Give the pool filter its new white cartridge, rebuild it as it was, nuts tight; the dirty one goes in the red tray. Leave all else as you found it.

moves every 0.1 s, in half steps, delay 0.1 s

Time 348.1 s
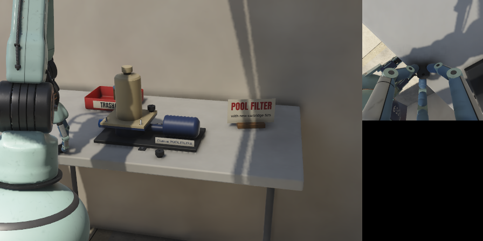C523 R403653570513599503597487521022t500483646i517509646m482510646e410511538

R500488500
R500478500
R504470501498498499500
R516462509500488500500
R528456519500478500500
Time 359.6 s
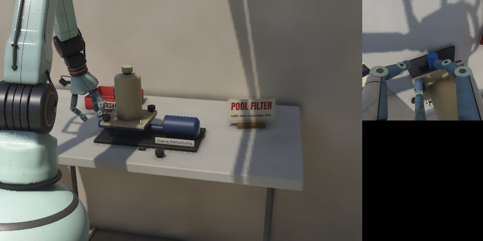C523 R427635599522597513582474550049t500464646i531518647m476507644e417509535

R532506488m490515503
R523504477m488510503
R512502474m490504502
R502500473m497496500
R493498475m501493499
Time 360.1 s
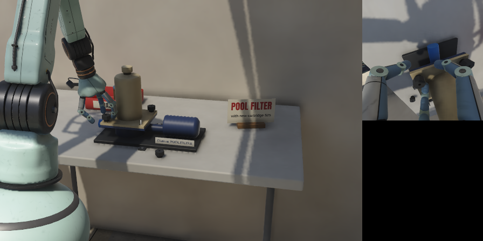C523 R433636595522597514582474551060t500464646i531518647m467526648e420508533

R483500480m502493499
R476500487m503494499
R471500496m504492499
R471500506m506492499
R474500517m509493498
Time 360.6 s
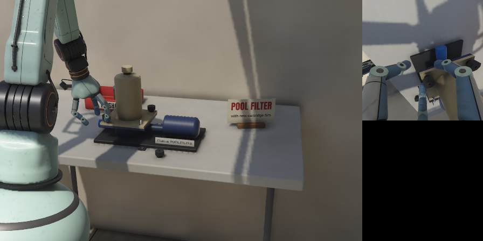C523 R428636591522597514582474551061t500464646i531518647m463520647e418507531

R483500528m510494498
R494500532m510497498
R506502529m507499499
R517500526m506504500
R527502518m502508501
